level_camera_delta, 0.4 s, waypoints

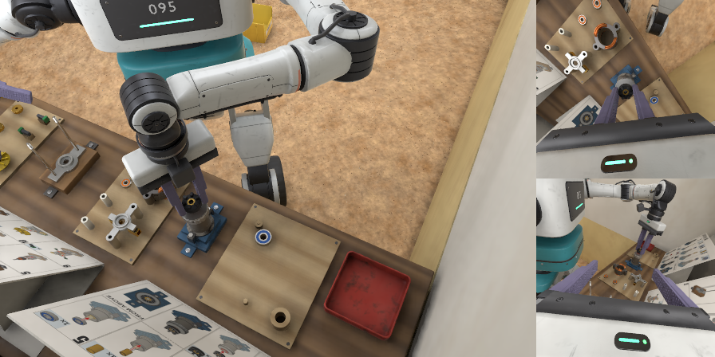R -476 564 475, 93 36 -7, -3 -11 -99, 128. L -173 670 371, 0 100 0, 85 0 52, 33. Camera 788, -5 85 53, 100 6 0

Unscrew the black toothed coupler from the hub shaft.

L500500500500398500491
